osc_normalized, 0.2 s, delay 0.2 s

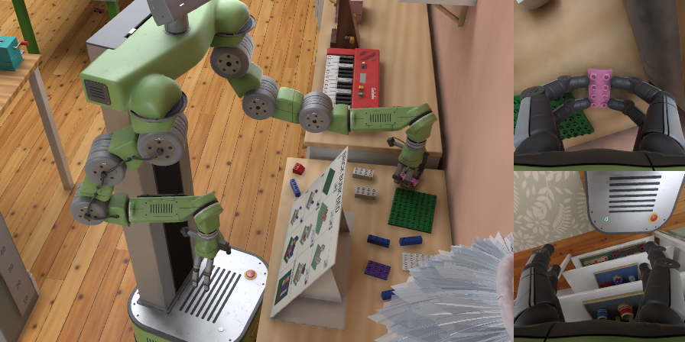R 159 -165 648, 0 0 -100, 0 100 0, 126, tips 18 -74 147, 18 74 147, -18 74 147, -18 -74 147. L 617 339 726, 0 0 -100, 27 96 0, 25, tips 18 21 131, 18 -20 131, -18 -20 131, -18 21 131. Base. Camera 767 -1161 2109, -30 67 -68, 92 40 -2

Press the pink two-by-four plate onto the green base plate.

[0.000, 0.000, 0.000, 0.000, 0.000, 0.000, -1.00, 0.000, 0.000, 0.000, 0.000, 0.000, 0.000, 0.000, 0.000, 0.000, 0.000, 0.000, 0.000, 0.096, -0.207, 0.083, -0.001, -0.001, 0.132, 0.83, 0.000, -0.007, -0.004, 0.000, 0.013, -0.006, 0.000, 0.013, -0.006, 0.000, -0.012, -0.006, 0.000, 0.000, 0.000]
